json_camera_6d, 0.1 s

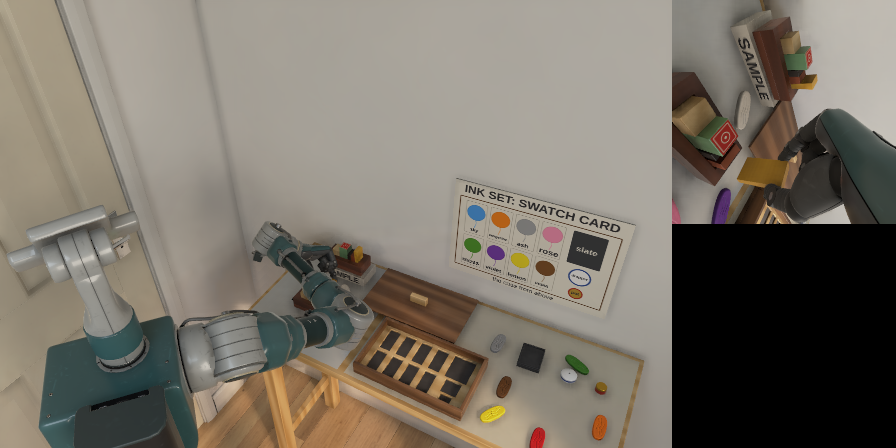R -17 158 1536, 55 83 11, 52 -44 73, 15, tips 16 25 124, 15 66 126, 7 45 65, -10 43 58, -22 41 52. Base. Camera 1177, -6 -79 -61
{"arm": {"position": [-0.017, 0.158, 1.536], "rotation": [-0.650, 0.342, 0.679, 0.525, -0.443, 0.726], "gripper": 0.015, "thumb": [0.016, 0.025, 0.124], "index": [0.015, 0.066, 0.126], "middle": [0.007, 0.045, 0.065], "ring": [-0.010, 0.043, 0.058], "little": [-0.022, 0.041, 0.052]}, "base": [0.000, 0.000, 0.000]}

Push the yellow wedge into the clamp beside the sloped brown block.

{"arm": {"position": [-0.018, 0.173, 1.548], "rotation": [-0.653, 0.346, 0.673, 0.521, -0.440, 0.732], "gripper": 0.001, "thumb": [0.016, 0.033, 0.123], "index": [0.016, 0.058, 0.124], "middle": [0.007, 0.045, 0.065], "ring": [-0.010, 0.043, 0.057], "little": [-0.021, 0.041, 0.052]}, "base": [0.000, 0.000, 0.000]}
